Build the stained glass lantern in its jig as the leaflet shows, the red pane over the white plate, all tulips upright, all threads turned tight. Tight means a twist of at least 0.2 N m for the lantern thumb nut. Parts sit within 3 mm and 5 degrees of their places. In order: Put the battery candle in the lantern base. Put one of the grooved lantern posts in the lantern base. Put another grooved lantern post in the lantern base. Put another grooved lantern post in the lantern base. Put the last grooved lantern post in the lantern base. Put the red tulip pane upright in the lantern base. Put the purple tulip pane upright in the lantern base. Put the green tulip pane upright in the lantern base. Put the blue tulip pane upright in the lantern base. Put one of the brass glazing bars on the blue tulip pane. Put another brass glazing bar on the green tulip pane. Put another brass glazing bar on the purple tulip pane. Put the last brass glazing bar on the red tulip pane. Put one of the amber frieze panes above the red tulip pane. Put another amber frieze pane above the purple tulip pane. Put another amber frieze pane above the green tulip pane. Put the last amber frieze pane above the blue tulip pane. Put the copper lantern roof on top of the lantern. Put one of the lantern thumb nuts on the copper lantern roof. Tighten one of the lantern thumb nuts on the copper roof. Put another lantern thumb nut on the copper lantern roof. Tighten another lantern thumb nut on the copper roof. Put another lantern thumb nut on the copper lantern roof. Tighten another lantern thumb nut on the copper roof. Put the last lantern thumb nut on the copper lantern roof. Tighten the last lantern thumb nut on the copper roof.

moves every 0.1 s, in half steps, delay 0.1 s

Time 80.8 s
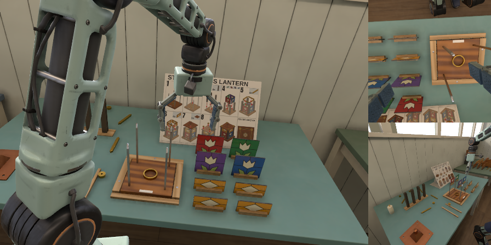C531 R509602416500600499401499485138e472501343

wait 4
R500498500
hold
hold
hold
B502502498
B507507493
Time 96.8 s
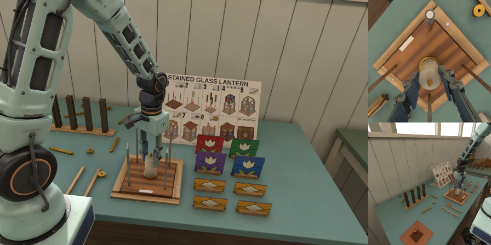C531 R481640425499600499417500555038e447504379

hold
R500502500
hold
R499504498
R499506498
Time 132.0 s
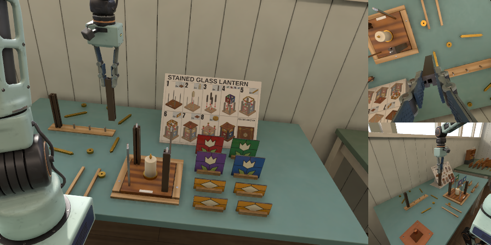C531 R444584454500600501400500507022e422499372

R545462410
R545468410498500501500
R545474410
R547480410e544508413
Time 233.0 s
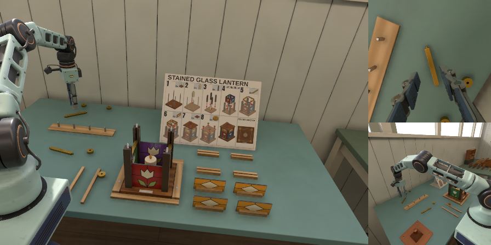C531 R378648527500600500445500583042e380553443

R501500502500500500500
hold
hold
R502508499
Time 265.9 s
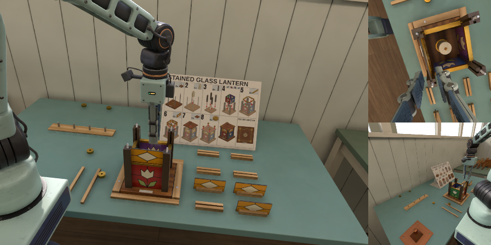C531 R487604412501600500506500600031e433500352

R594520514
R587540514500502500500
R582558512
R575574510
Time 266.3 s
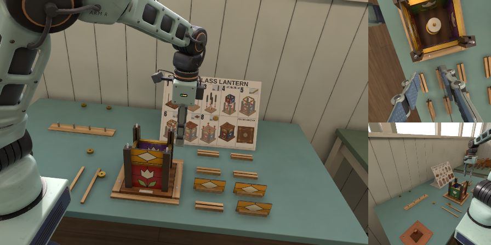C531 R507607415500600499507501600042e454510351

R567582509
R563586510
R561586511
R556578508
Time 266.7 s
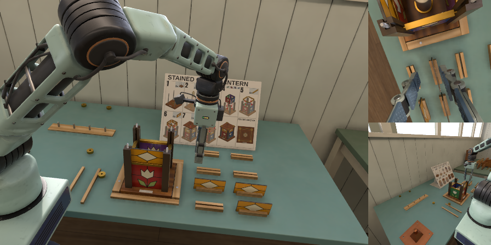C531 R522625417499600499507501600042e471524354

R544560506
R531542504
R518526504
R509512501
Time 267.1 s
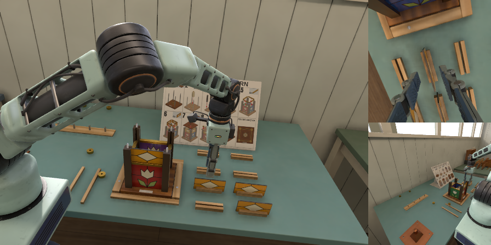C531 R532639418499600500507500600042e480534357

hold
R500500500
hold
hold
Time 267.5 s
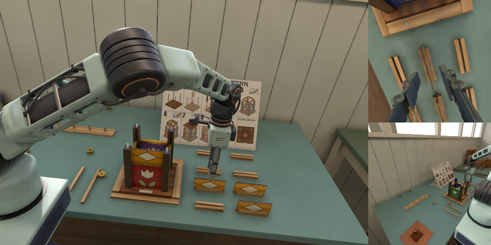C531 R533640418500600500507500600042e481536357

R499506498
R499514496e507514491
R500526494e514524487
R500534494e516524490
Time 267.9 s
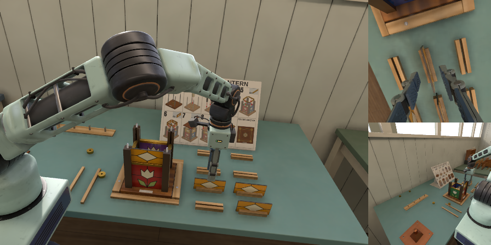C531 R533642418500600500507500600042e482537356

R499538496
R500534500500500500500
R500526500
R500516500
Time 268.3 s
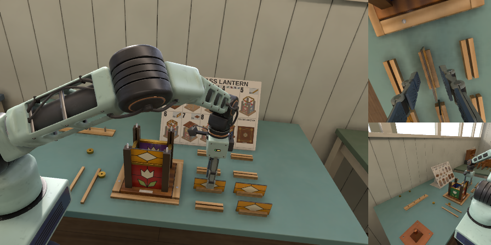C531 R533650417500600500507500600042e484541355

hold
hold
R502500499500500500460
R502500499500500500460
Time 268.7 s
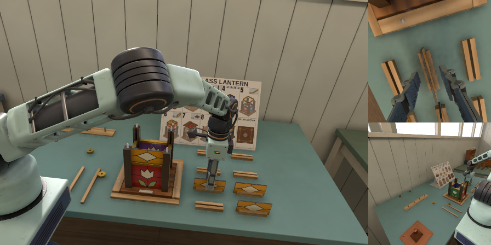C531 R533651417500600500507500600042e485542356

R500500500500500500460
hold
hold
hold
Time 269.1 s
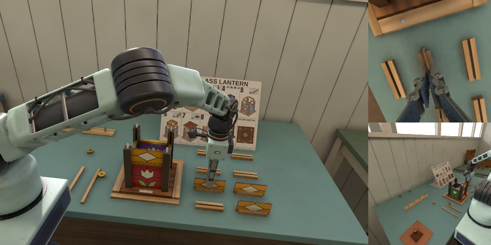C531 R533651417500600500507500600003e485542356

hold
hold
R500492500
R500482500
R498466501
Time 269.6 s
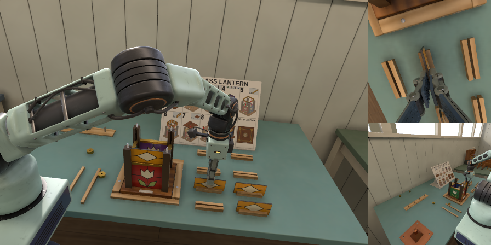C531 R533650417500600500507500600003e485542355

R496450501
R490436501
R481426507
R469422509
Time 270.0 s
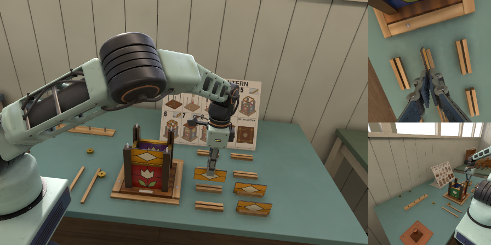C531 R532639418501600500507500600003e481537354

R459420510
R451424511
R443424513
R436430516
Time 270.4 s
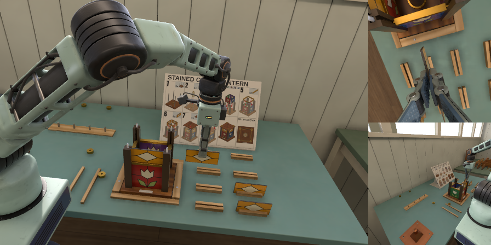C531 R522621420501600500507500600003e473526353

R430440518
R424450520
R419456522501498502500
R414460521
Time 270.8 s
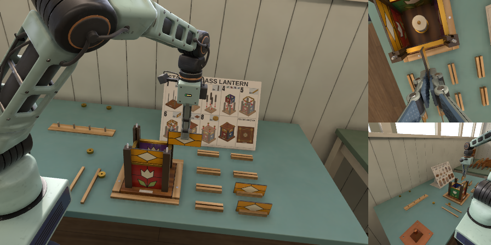C531 R506609424501600500507500600003e462516353

R414464521
R426470519
R439476515
R457482511
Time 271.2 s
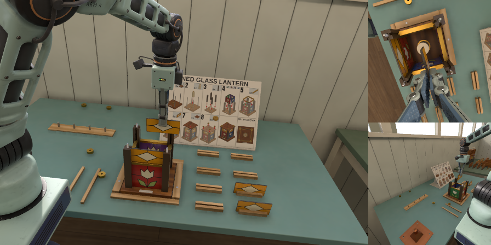C531 R489601428501600500506500600003e450507354

R475490507
R489496504
hold
hold
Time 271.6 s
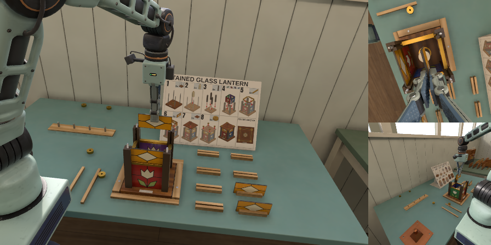C531 R484600429500600500506500600003e445505354

hold
R499500509
R497500522
R494504538
R493506547
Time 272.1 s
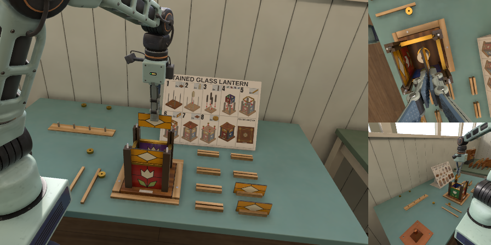C531 R483600432500600500506500600003e447506356

R493512542502500499500
R496518527
R499520511
R499522503
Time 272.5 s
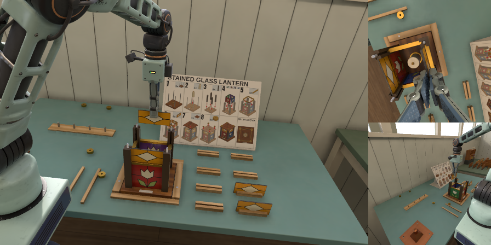C531 R482602440500600500506500600003e452508361

R500518500
R500510500
R500504500
hold
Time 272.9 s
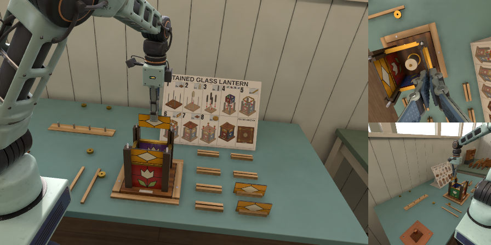C531 R482606440500600501506499600003e453509362

hold
hold
R497502499
R497504499
R500506500
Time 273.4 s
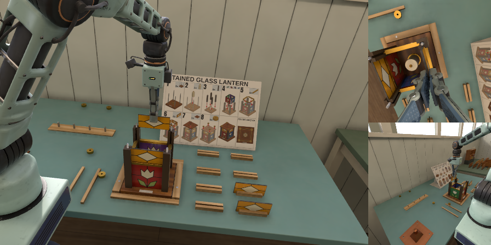C531 R482607440500600501506499600003e453509362

hold
R500504500
hold
hold
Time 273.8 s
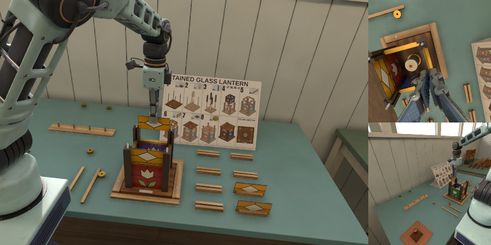C531 R482608440500600500506500600003e453509362

hold
R500510500
R501522502
R501538502
R502548499
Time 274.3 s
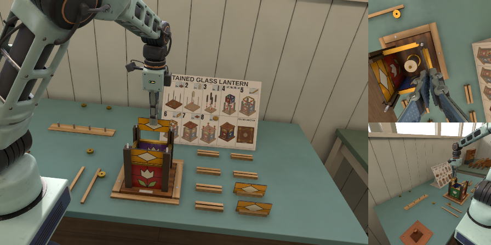C531 R482610441500600501506499600003e455510362

R500542500
R500528500
R498516501
R500508500
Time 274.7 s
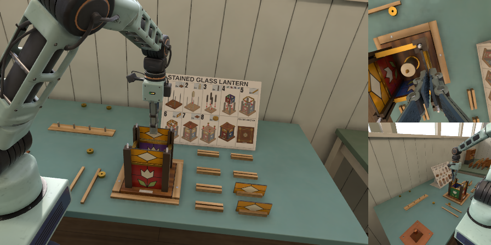C531 R482619440500600500506500600003e458512364

R502504499
hold
hold
R502504499500500500516
hold
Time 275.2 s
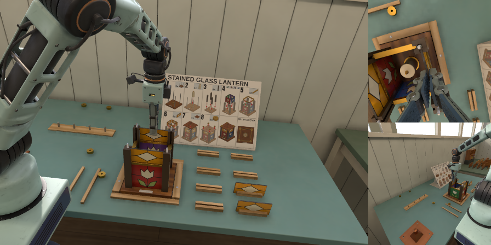C531 R482620441500600501506499600003e459513364

hold
hold
hold
hold
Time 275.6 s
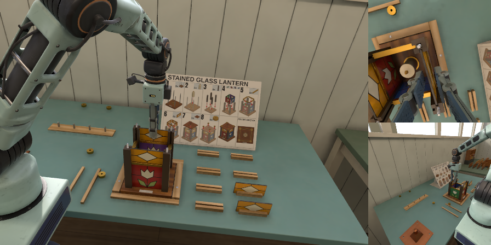C531 R482620440500600501506499600022e459513364

hold
hold
R500490500
R500480500
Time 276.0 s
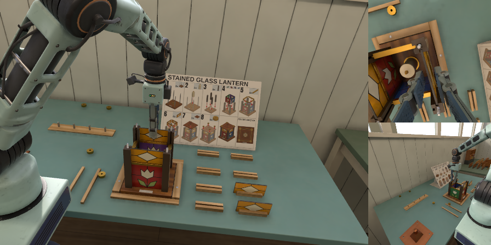C531 R482620440500600501506499600022e459513364

R500466500
R502454499
R511446496
R525446493
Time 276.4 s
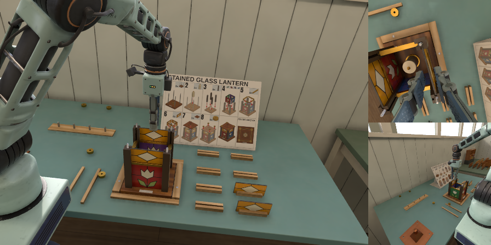C531 R483611440501600501506499600022e456511362

R544458487
R564472482498500501520
R581490476
R591504475
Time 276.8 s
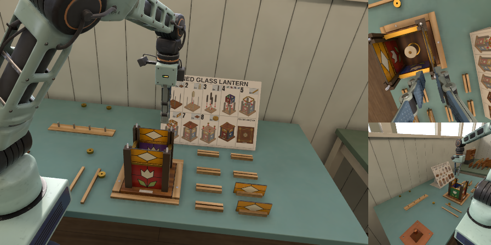C531 R494603437500600500506500600024e456511360

R591518475
R590528473
R588538474
R587546476
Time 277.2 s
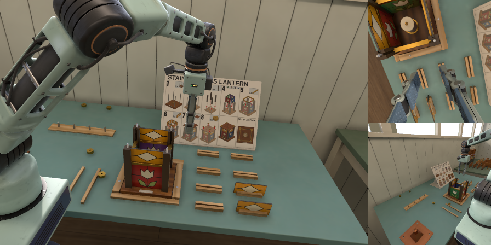C531 R514607431499600500506500600042e467519359

R585552477
R585552477
R583550476
R584552475
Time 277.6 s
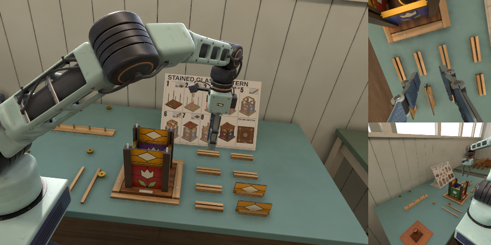C531 R533618426499600500506500600042e477530360

R585554477
R583552478
R585550477
R581548478
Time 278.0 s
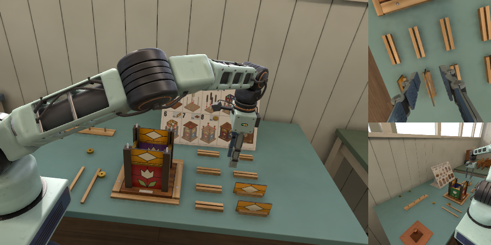C531 R552630421499600500506500600042e486544363

R572544482
R558536484
R541522490
R525514493
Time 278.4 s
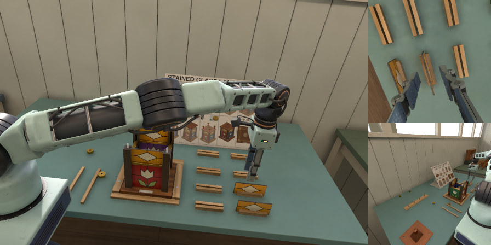C531 R566639417499600501506500600042e492559369

R514506497
hold
hold
hold
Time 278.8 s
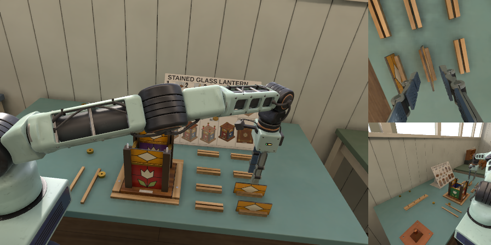C531 R568640416500600500506500600042e493563371

R499506498
R499516496500502500500
R501528496
R501534496
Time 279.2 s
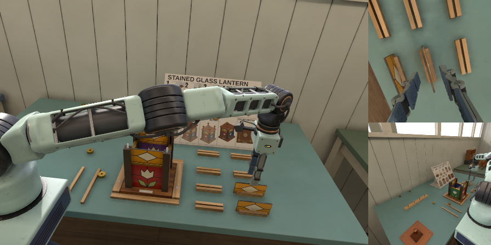C531 R568642416500600500507500600042e493563371

R499538496
R499536498
R500526500
R501516502
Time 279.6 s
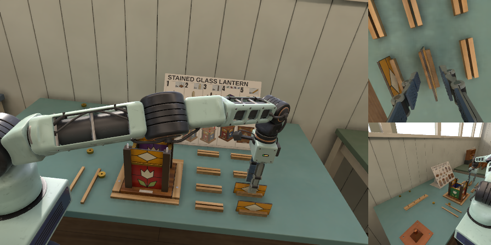C531 R568650415500600500507500600042e494566370

R500508500
hold
R500500500499500498460
R500500500499500498460
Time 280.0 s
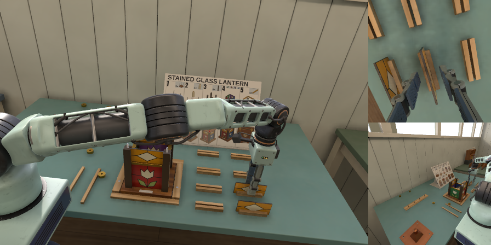C531 R568651415500600500507500600042e494567370

R500500500500500500460
hold
hold
hold
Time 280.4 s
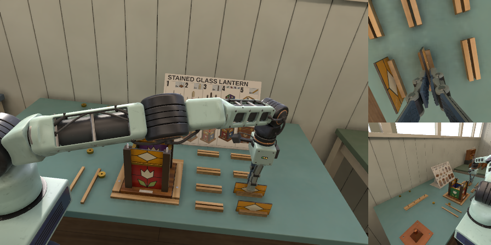C531 R568651415500600500507500600003e494567370

hold
hold
R500490500
R500478500
R498462501
